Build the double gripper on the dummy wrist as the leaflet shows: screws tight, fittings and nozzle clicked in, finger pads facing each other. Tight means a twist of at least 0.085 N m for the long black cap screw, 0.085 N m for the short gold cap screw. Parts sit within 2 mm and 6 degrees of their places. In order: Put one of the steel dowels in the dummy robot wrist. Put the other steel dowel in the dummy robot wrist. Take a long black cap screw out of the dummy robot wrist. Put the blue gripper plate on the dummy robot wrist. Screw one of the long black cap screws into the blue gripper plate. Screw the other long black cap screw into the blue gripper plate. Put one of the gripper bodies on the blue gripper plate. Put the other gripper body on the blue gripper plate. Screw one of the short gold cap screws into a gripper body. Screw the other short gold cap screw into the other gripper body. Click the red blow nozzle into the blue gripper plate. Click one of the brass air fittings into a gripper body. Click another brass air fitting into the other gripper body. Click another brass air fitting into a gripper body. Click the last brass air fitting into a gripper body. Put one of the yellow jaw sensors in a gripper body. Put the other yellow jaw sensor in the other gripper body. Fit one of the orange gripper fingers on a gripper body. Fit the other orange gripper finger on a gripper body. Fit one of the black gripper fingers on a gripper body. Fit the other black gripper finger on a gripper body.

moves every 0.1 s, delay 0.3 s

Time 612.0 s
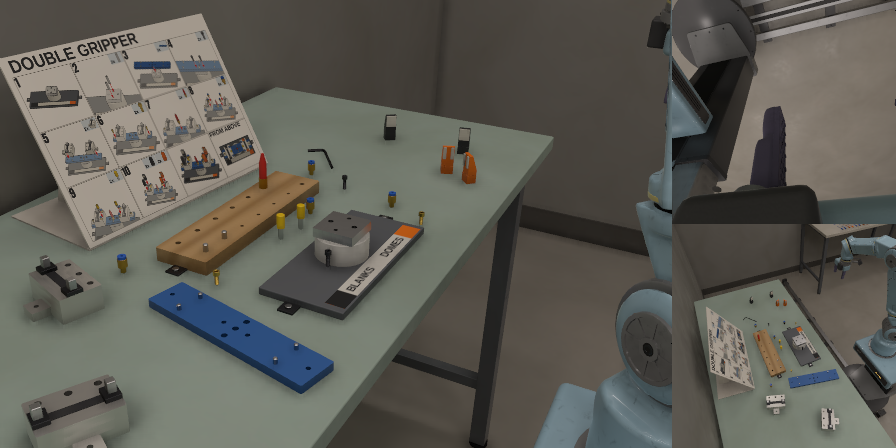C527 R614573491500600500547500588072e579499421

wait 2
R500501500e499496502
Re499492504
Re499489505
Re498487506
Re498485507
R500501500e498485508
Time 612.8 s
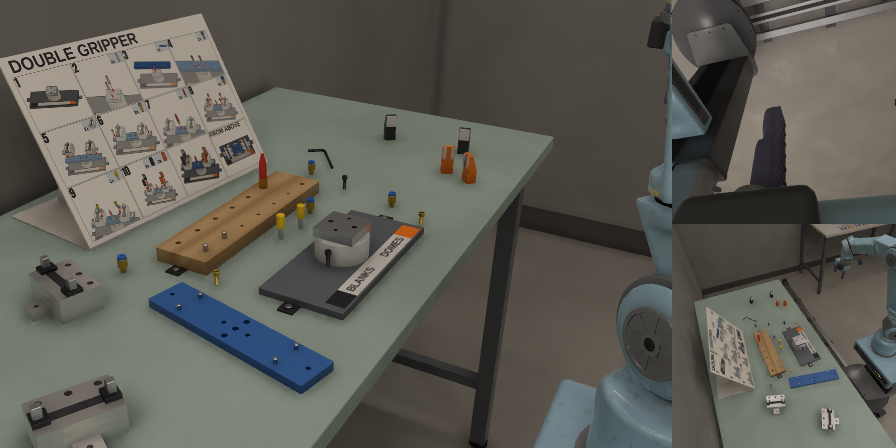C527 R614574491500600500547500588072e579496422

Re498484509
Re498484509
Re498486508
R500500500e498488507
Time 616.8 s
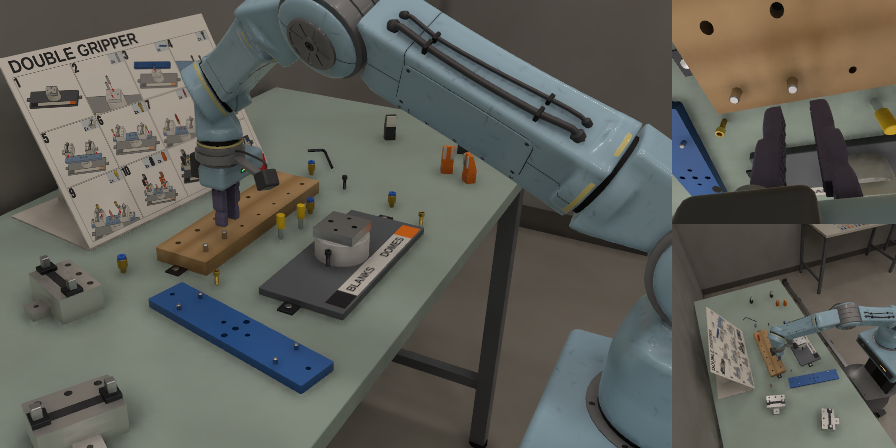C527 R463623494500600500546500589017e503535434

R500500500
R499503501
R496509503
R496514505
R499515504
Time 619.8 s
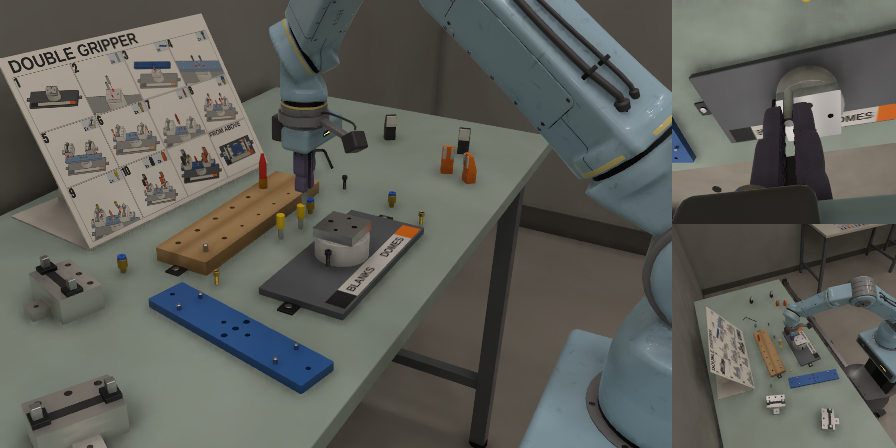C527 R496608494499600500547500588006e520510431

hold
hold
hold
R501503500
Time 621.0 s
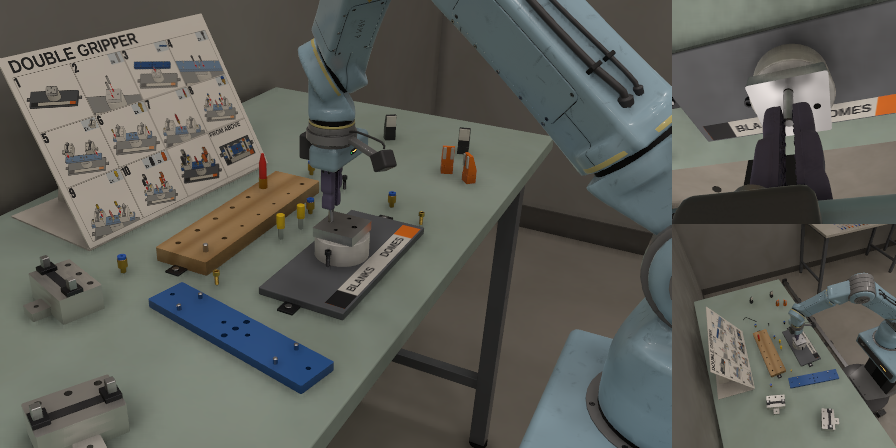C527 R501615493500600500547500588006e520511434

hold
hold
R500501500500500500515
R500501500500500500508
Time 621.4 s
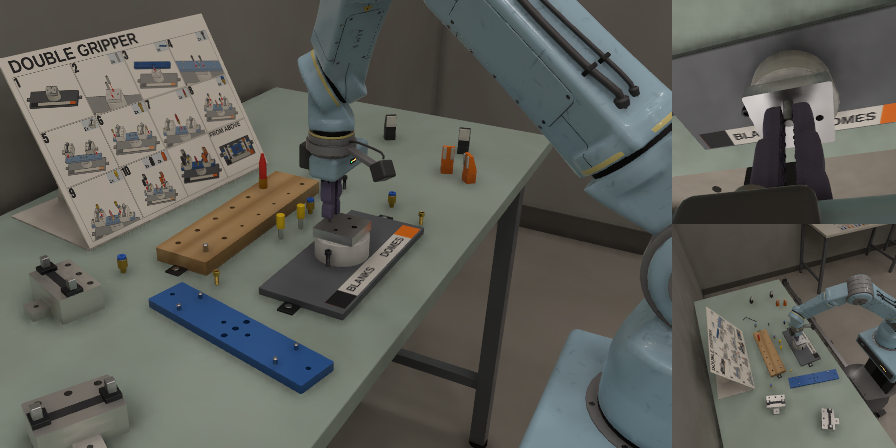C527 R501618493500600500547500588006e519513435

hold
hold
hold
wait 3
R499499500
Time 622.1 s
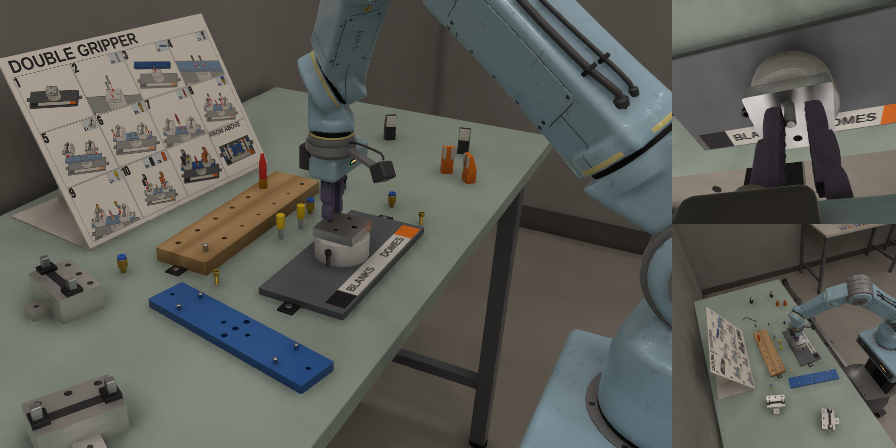C527 R501619493500600500547500588014e519513435

R499495499
R499485499e500493491
R496477499
R479486495
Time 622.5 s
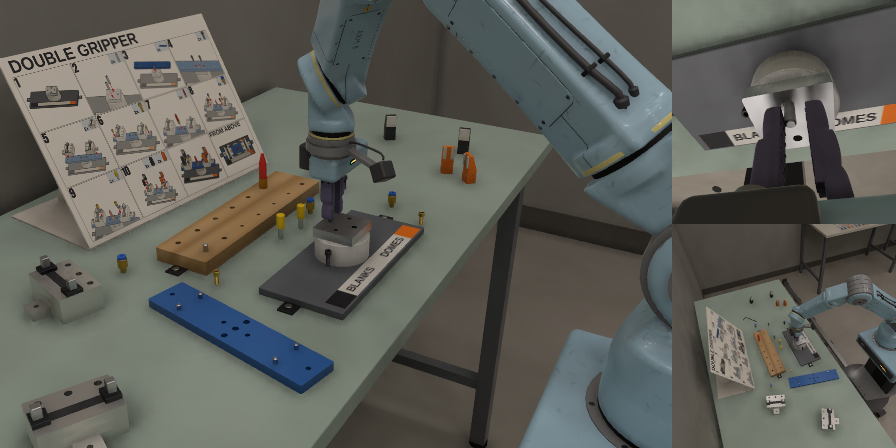C527 R501618493500600500547500588014e519513435

R462500491500500500503
R448512488
R443517487
R441520486
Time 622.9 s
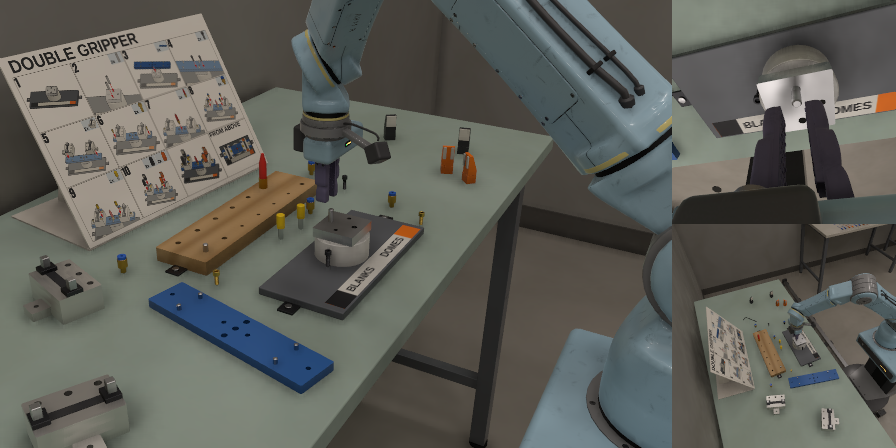C527 R497612492500600500547500588014e518511431

R445520487
R456515490
R467511493
R484505496
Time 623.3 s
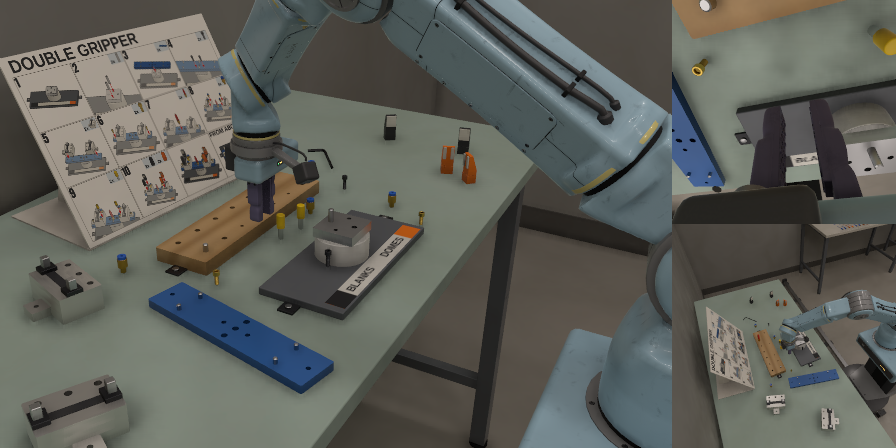C527 R470619485500600500547500588017e504526427

hold
R500500500500499500500
R500500501
R500500501500500500500
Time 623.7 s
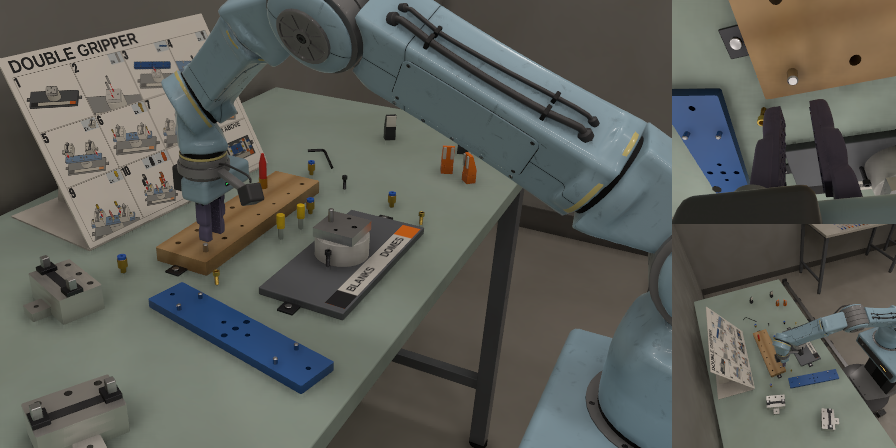C527 R458623483500600500547500588017e501532426

hold
hold
R496505505
R492510509
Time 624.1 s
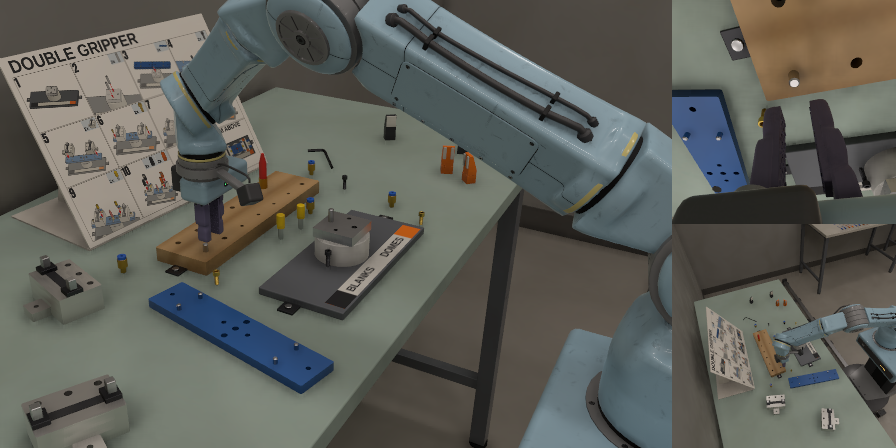C527 R458623483500600500547500588017e501532426

R494515507
R498515503e495513502
R501510501
R500504500
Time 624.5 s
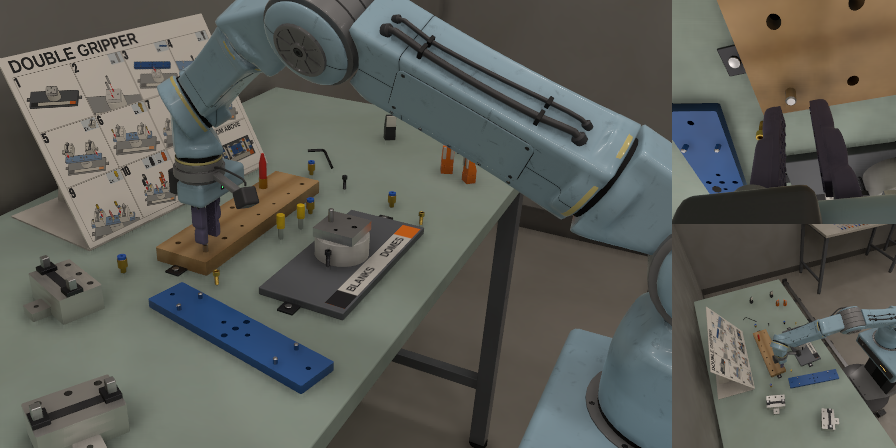C527 R456626485500600500547500588017e500535428

hold
R500500500500500500482
hold
hold
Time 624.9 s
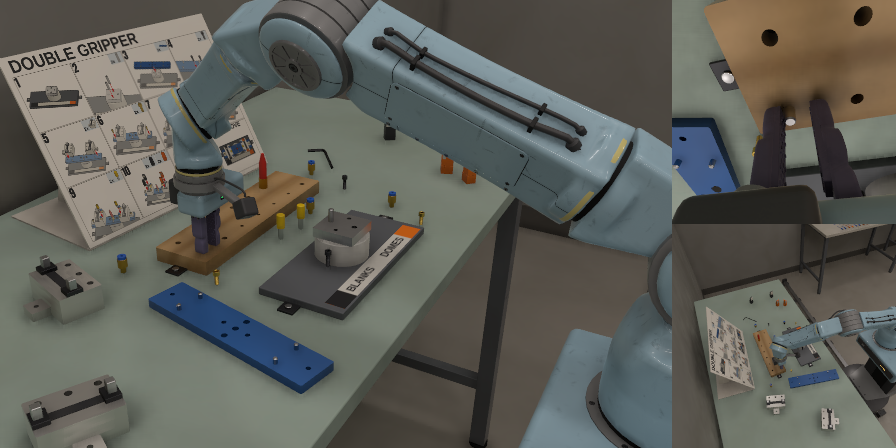C527 R456629486500600500547500588017e499539429

hold
hold
hold
hold
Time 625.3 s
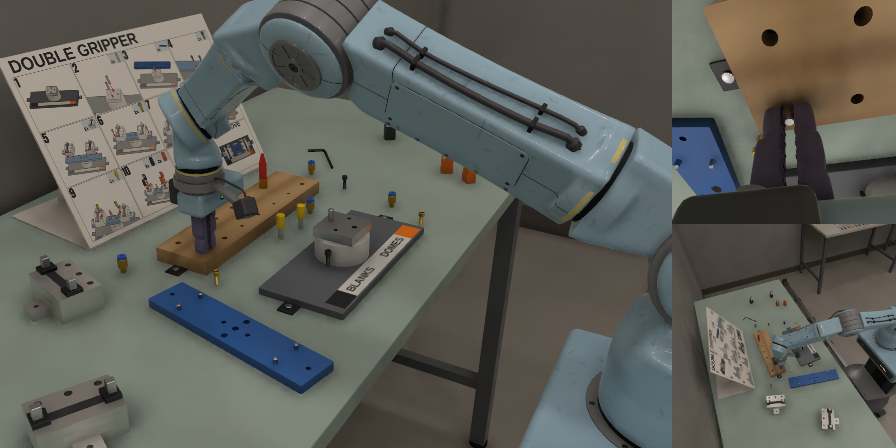C527 R456630486500600500547500588006e499539429

hold
R500491500
R500482500
R500476499
R502475500
R516475501
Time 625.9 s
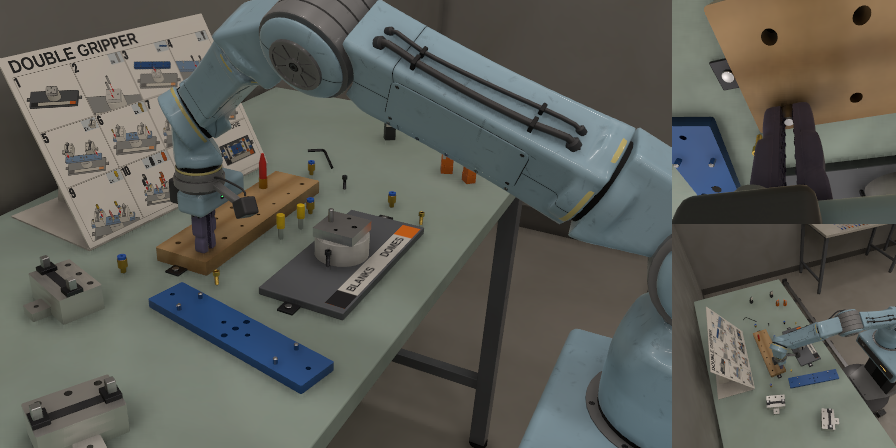C527 R456627486500600500547500588006e499536428

R532477502
R544481502
R550486502
R554488503e523470498
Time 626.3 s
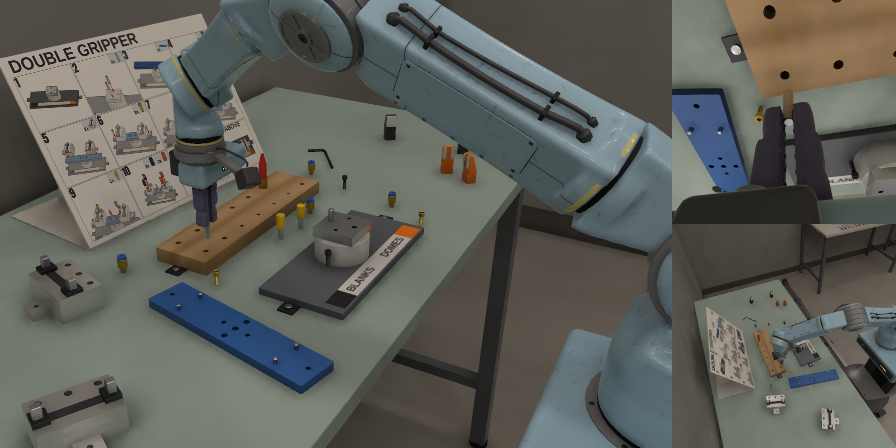C527 R461616486500600500547500588006e504526427

R557488504
R555489503
R553490503
R548495503
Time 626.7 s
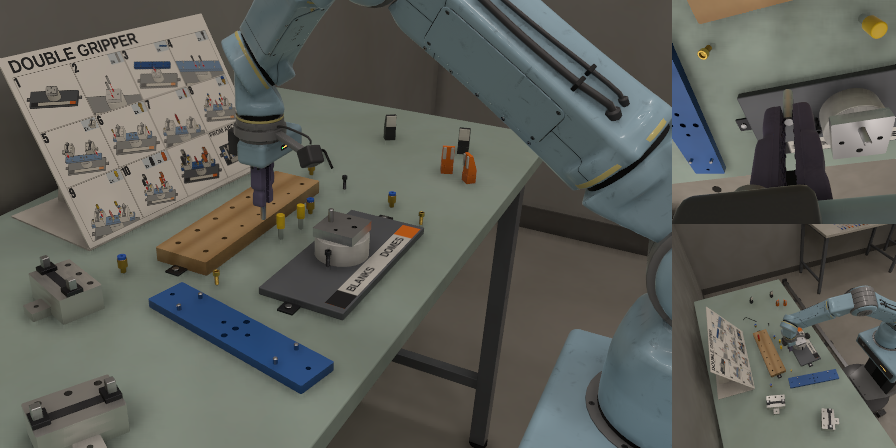C527 R484610487500600500547500588006e515512426

R539503502
R522514501
R508519500
R500514500
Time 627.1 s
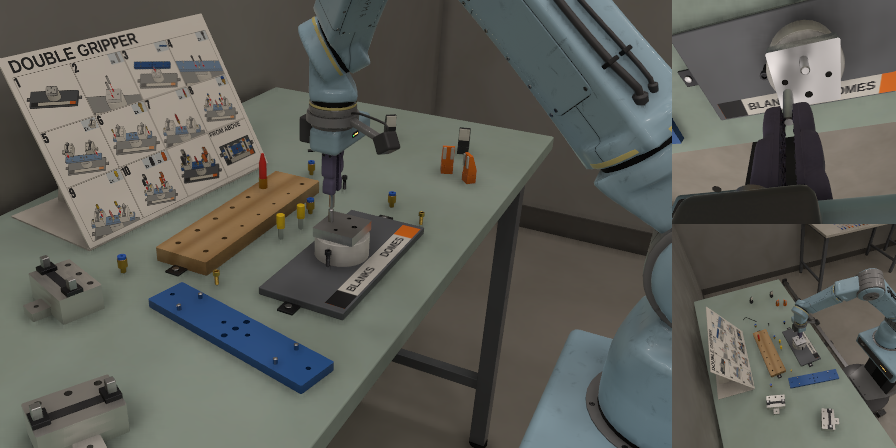C527 R504607488500600500547500588006e524505428

hold
hold
hold
R500501501
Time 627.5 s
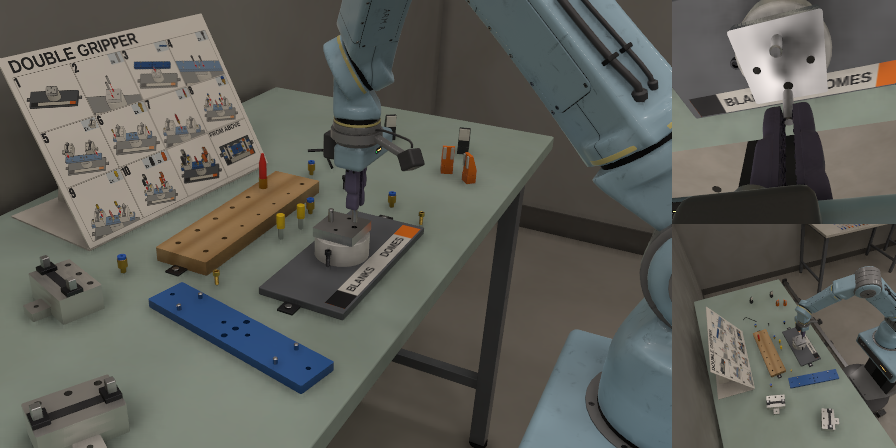C527 R510613488500600500547500588006e525506431

R501504501
R501507500
R500509500
R500511500
R500511501
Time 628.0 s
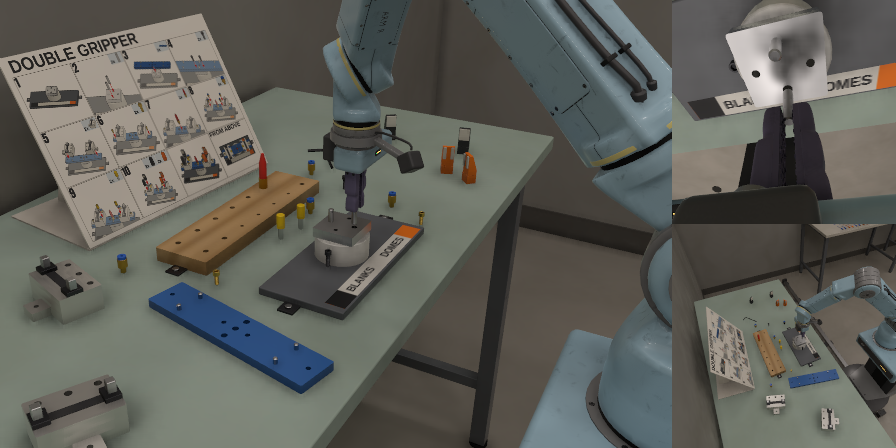C527 R510614488500600500547500588006e524507432

R500506501
hold
R500502500
hold
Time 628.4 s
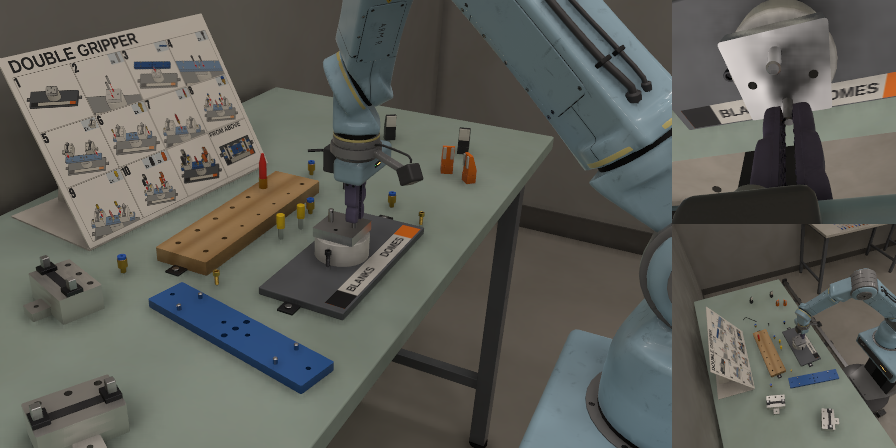C527 R510618488500600500547500588006e523509434

R500502500500501500514
R500502500500501500508
hold
hold
hold
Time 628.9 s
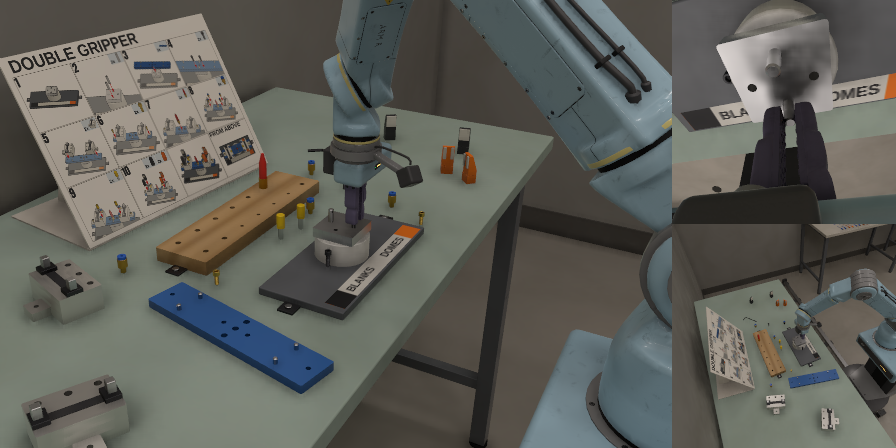C527 R510619488500600500547500588017e523509434

hold
R500498500
R499495500e498498495
R499485500
R499477499500502500500
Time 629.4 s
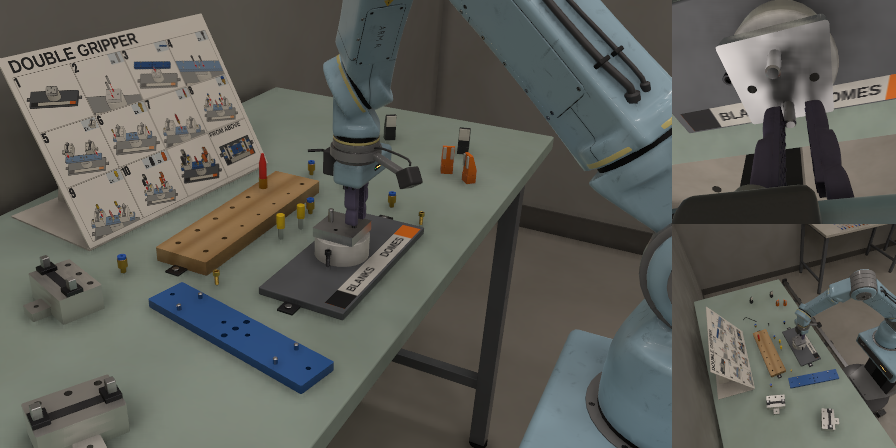C527 R510619488500600500547500588014e523509434

R497480497500514500500
R492489494500527500505
R489497493500536500500
R489502492500540500500e478512481
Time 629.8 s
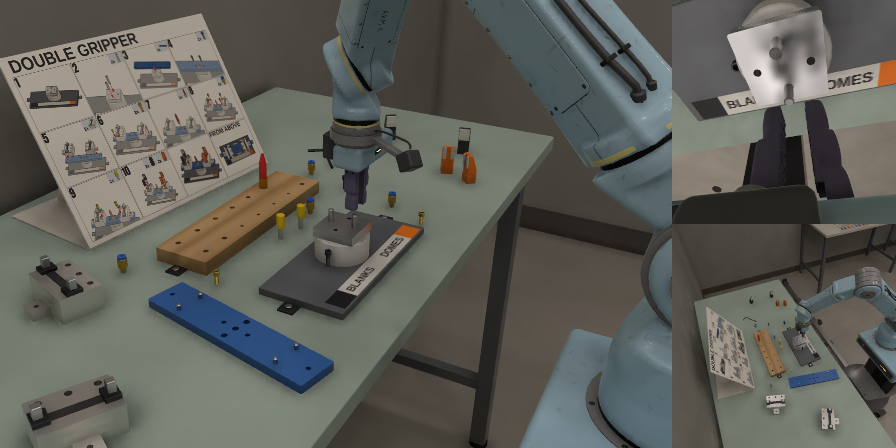C527 R509611488500600500555500583014e524505429

R488505492500543500500
R487505491500543500500
R489504492500542500500
R489505492499542500500
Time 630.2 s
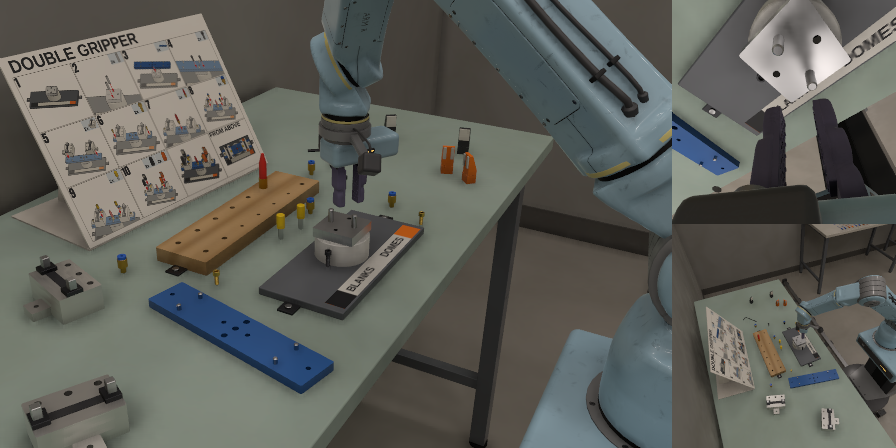C527 R505611485500600500589500545019e518508423

R489510492499541500500
R491516493500536500500e477525486
R494522496500524500500
R497524498500511500500
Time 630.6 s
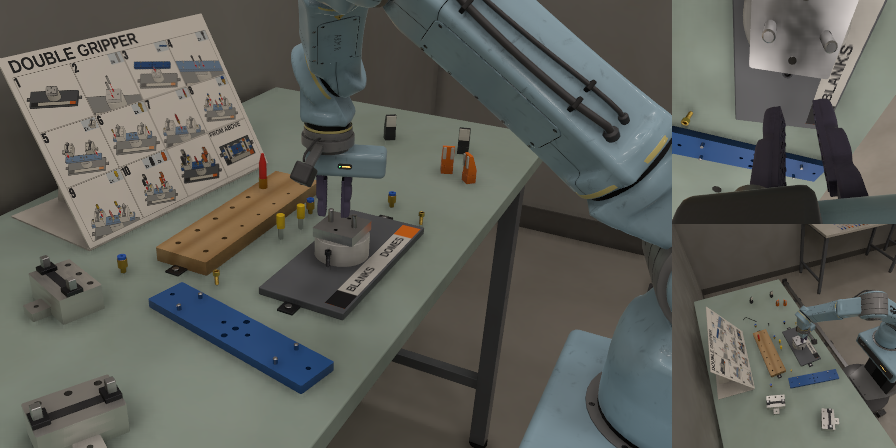C527 R499613481500600500597500475019e506517414

R500515500
hold
R500500500
hold
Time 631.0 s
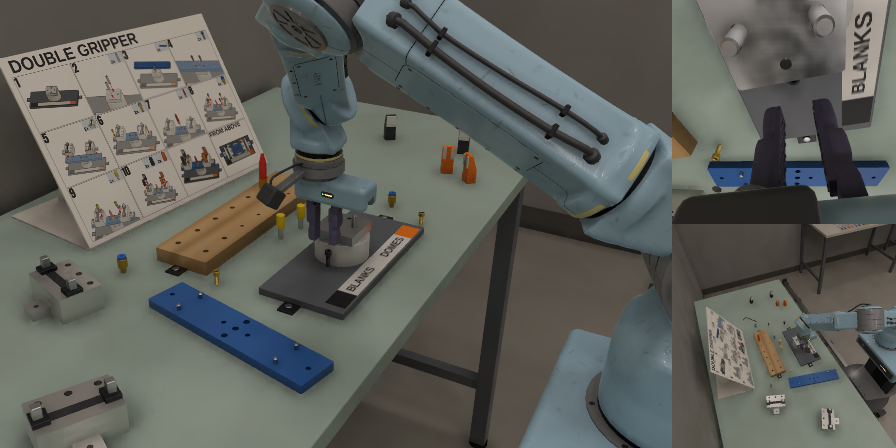C527 R497622480500600500588500453019e500525412

R501501501
R503505502
R505509504
R504512504
R503512501
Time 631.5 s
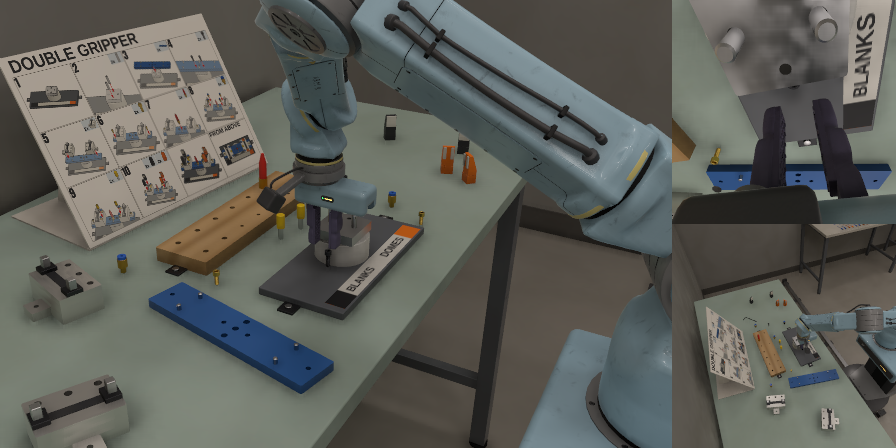C527 R498623480500600500588500453019e500525413

R501507499
hold
hold
R500500501500500500480
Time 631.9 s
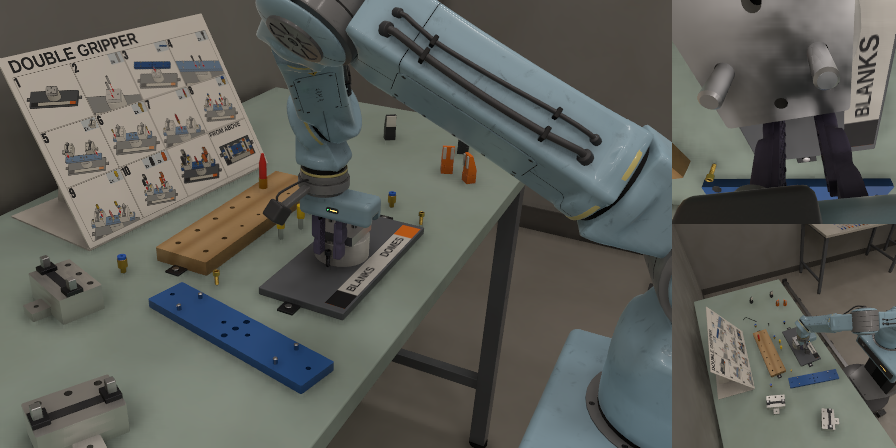C527 R499627481500600500588500453019e499528415

hold
R500500500
hold
hold
hold
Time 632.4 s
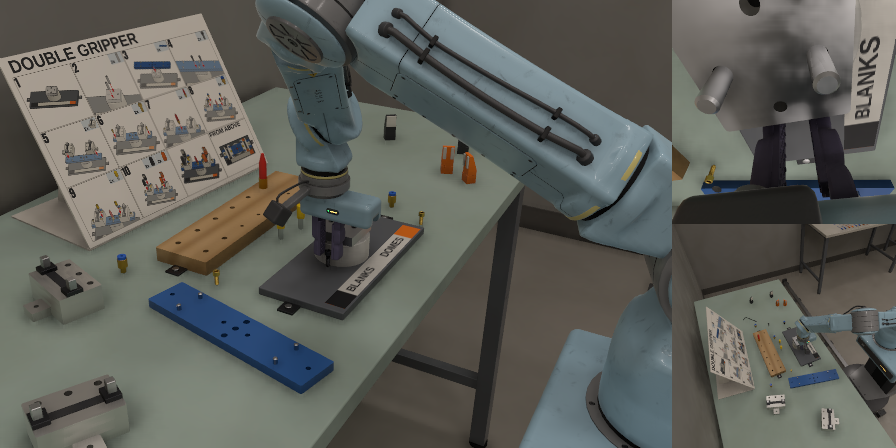C527 R499627481500600500589500453009e499528415

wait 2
R499499498
R498497497
R499489498
R498481500
